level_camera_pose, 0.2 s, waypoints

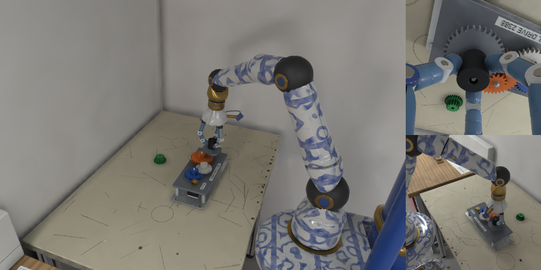R 58 649 1017, -4 100 2, -48 0 -88, 27, tips 0 -22 147, 19 11 146, -18 10 147. Base. Camera 785, 2 52 85, 100 -4 0
R515662504496600502452500412027t500500500i500500500m500500500 B500500500

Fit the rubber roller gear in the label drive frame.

R515664504495600501451498413013t500503499i497498499m503498499 B499500500
